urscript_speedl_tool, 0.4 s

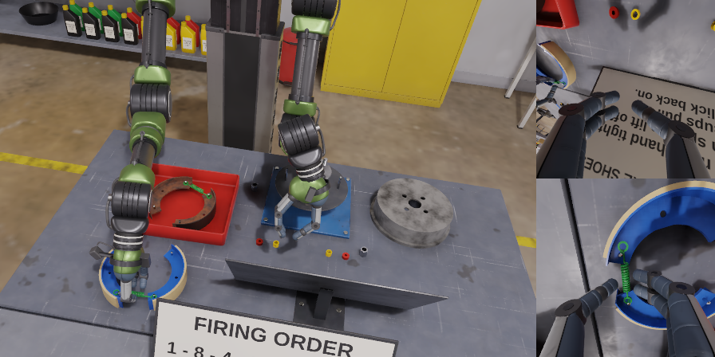R -239 923 612, 0 100 0, 9 0 100, 20, tips 0 -19 146, 12 18 147, -12 18 146. L 110 811 712, -29 89 -35, 95 25 -16, 16, tips 0 17 145, 12 -17 147, -12 -16 146. Base. Camera 1821, 5 67 74, 100 -7 0

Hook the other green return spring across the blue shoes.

speedl(in_tool([-0.034, 0.183, -0.087, 0.00, 0.00, 0.25]), a=5) # right
rq_move(207) # right
set_thumb([0.000, 0.000, 0.000]) # right
set_index([0.000, 0.000, 0.000]) # right
set_middle([0.000, 0.003, 0.000]) # right
speedl(in_tool([0.000, 0.000, 0.000, 0.00, 0.00, 0.00]), a=5) # left
rq_move(221) # left
set_thumb([0.000, 0.000, 0.000]) # left
set_index([0.000, 0.000, 0.000]) # left
set_middle([0.000, 0.000, 0.000]) # left
set_base([0.000, 0.000, 0.000])
